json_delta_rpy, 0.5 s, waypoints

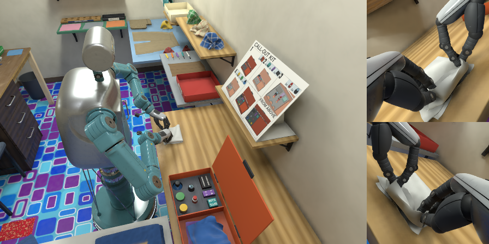R 348 -8 28, 15 30 -94, 87 42 27, 0, tips 12 46 122, 24 53 125, 4 52 124. L 348 86 28, 14 -30 -94, -87 42 -27, 0, tips 14 -46 122, 22 -55 125, 5 -57 124. Base. Camera 234 -949 1012, 17 73 -66, 97 -23 0

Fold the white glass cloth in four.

{"right": {"position": {"x": -12.9, "y": -0.3, "z": 0.3}, "rotation": {"roll": -5.1, "pitch": 8.2, "yaw": -1.2}, "grip": 0.16, "thumb": {"thumb_x": 3.3, "thumb_y": -15.2, "thumb_z": 2.2}, "index": {"index_x": -3.1, "index_y": 8.5, "index_z": -0.1}, "middle": {"middle_x": -0.1, "middle_y": 6.9, "middle_z": 0.7}}, "left": {"position": {"x": -13.4, "y": 2.6, "z": 0.1}, "rotation": {"roll": 4.9, "pitch": 8.1, "yaw": 1.2}, "grip": 0.19, "thumb": {"thumb_x": 1.5, "thumb_y": 14.9, "thumb_z": 2.9}, "index": {"index_x": -0.8, "index_y": -5.9, "index_z": -0.2}, "middle": {"middle_x": -0.3, "middle_y": -5.0, "middle_z": 0.8}}, "base": {"forward": 0.0, "left": -0.1, "turn_left": 0.0}}
